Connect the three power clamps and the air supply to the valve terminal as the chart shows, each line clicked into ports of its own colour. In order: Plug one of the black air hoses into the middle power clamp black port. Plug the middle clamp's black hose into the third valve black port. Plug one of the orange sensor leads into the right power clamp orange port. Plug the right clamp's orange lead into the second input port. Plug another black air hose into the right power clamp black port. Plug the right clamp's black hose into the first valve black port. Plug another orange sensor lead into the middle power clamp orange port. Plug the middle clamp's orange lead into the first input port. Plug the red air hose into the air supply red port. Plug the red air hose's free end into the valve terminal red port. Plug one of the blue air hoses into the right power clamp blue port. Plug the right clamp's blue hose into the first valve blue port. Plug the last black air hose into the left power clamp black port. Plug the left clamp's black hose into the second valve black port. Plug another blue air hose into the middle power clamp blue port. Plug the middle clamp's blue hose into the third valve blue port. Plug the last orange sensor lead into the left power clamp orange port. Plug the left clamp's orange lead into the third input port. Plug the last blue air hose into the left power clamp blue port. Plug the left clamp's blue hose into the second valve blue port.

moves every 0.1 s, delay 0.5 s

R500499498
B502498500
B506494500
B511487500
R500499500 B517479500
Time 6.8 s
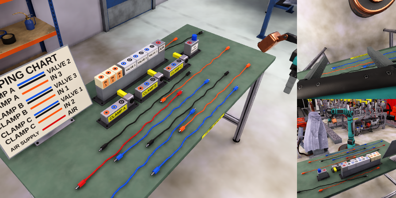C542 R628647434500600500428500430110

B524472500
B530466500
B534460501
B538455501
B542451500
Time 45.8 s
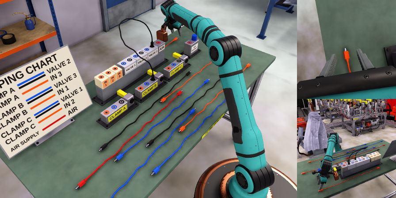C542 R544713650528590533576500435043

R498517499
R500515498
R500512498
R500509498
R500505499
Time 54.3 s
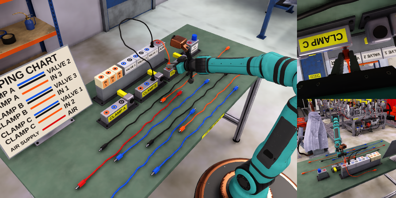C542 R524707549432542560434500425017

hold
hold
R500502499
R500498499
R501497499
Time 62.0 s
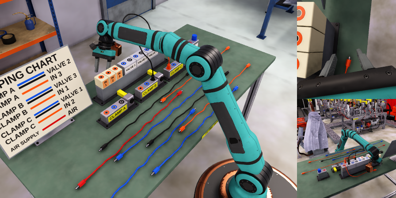C542 R436707533480590461411501546055

hold
hold
R503503499500501500472
R504508499
R506513499
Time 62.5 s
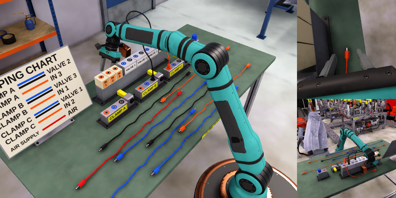C542 R439712538474590465421500561055

R505517499
R504518500
R502517500
R501515500
R501512499
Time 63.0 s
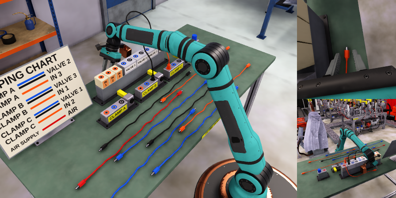C542 R440714538473590465421500562027

R501509499
R501506499
hold
R501500500
hold
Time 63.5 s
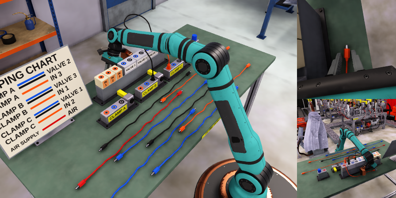C542 R441721538473590465421501562027

R501499500500500501473
hold
hold
hold
hold
hold
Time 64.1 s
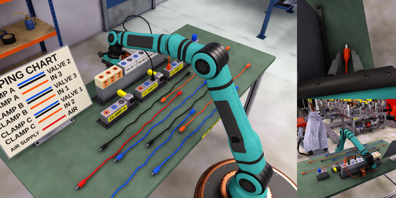C542 R441724538473590465421500562027

hold
hold
hold
hold
R499492497
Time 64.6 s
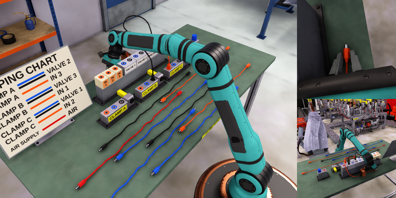C542 R441724538473590465421500562016

R496483495500499499500
R489468489501497499500
R483456484503495498500
R479453480506490497500
R478457480508485495500
R481466482510481494500
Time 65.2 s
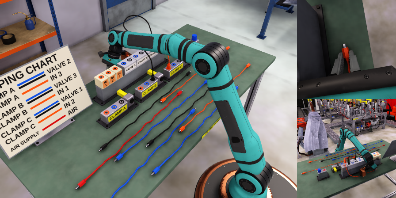C542 R440722538473590465421500562016

R485474486511479494500
R489478488511479495500
R492479490512479495500
R495479492512479496500
R497478494513479497500
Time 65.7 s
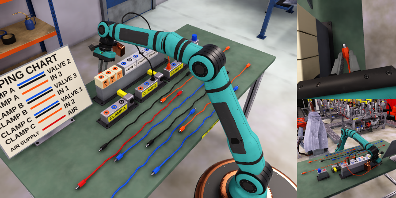C542 R432706531482594470413500549016

R499478495513479498500
R500477496513479498500
R501476496513479499500
R501476496513479500500
R502476496513479501500
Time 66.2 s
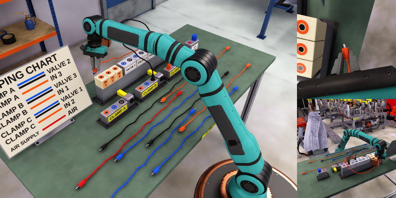C542 R429698527496598483402500522016

R502476496514479502500
R502477496514479503500
R502477496513479503500
R503476496513479504500
R504477495512479505500
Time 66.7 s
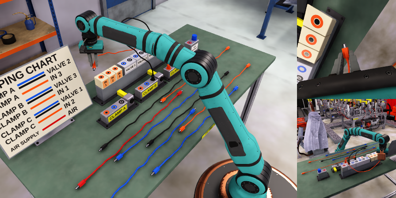C542 R428689526500600500400500492016

R506478494512479506500
R508479493512479507500
R510480492512479507500
R512481490512479508500
R514481488512480509500
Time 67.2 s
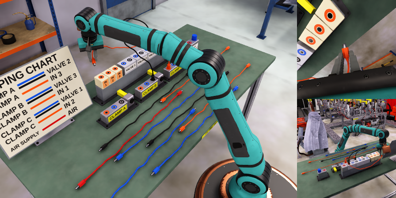C542 R429680524493598518407500463016

R516480487512482511500
R519478485513485513500
R522477484515488515500
R525480482516492517500
R528485481516495518500
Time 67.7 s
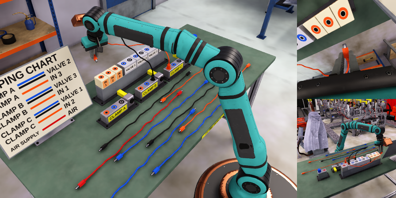C542 R432673521477593529422500437015

R530493482516498519500
R531500483517499519500
R527510487517500519500
R521518491516500518500
R510527498514500515500
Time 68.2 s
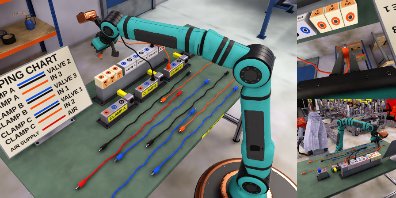C542 R440665514453578542433500426015

R500532503511499513500
R495531506508499509500
R493526506505499506500
R496516504
R498507502
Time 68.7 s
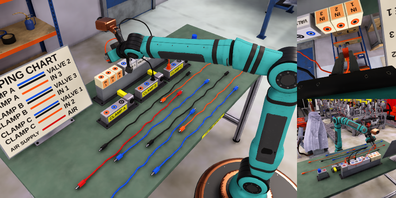C542 R450670510436552557433500425015

R501502501501500501500
hold
hold
hold
hold
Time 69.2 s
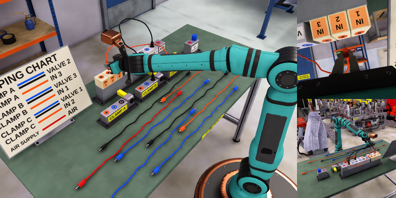C542 R447680512432542560434500425015

R501505499
R500510499
R500513499
R500510500
R501508500
R502506500
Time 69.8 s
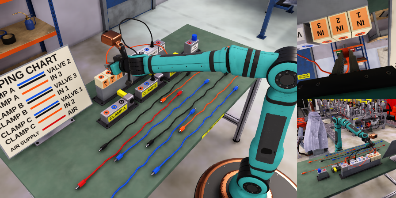C542 R448680512431541560434500425015

hold
hold
hold
hold
R502502499
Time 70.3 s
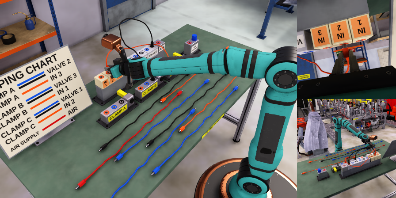C542 R447684512431541560434500425015

R502504499
R502507499
R501509499
R501511499
R501511499
hold
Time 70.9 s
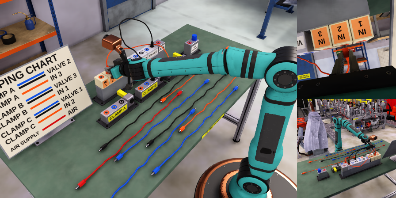C542 R447685512431541560434500425015

hold
hold
R501502500
R501498500
R501497499
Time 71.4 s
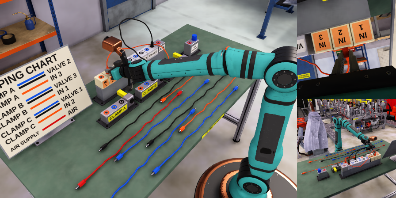C542 R447687512431540560434500425015

hold
hold
hold
R501497499500500500514
hold
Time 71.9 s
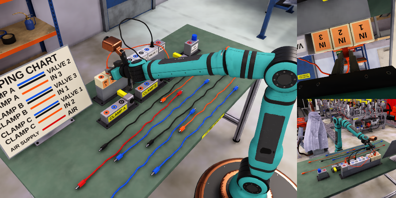C542 R447687512431541560434500425015

hold
hold
R502498500
R505493497
R510485493499500500500
